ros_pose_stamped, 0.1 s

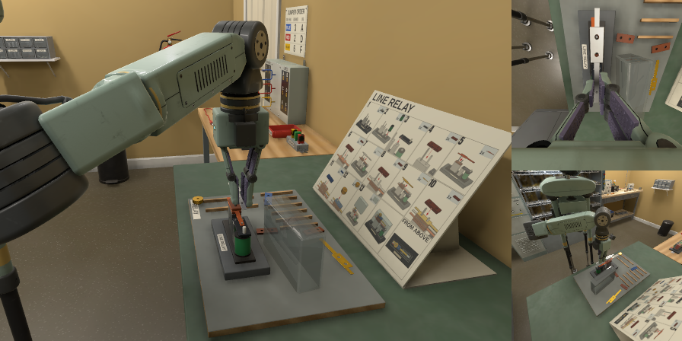R 641 75 991, 0 -1 -100, 96 28 0, 7. Base. Camera 696 -510 1266, -5 93 -37, 100 5 1
pose: {position: {x: 0.6412, y: 0.0745, z: 0.9912}, orientation: {x: 0.599, y: 0.801, z: -0.001, w: 0.003}}
gripper: {position: 0.0069}
base: {forward: 0.0000, left: 0.0000, turn_left: 0.000}

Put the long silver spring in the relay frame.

pose: {position: {x: 0.6412, y: 0.0745, z: 0.9892}, orientation: {x: 0.599, y: 0.801, z: 0.000, w: 0.001}}
gripper: {position: 0.0000}
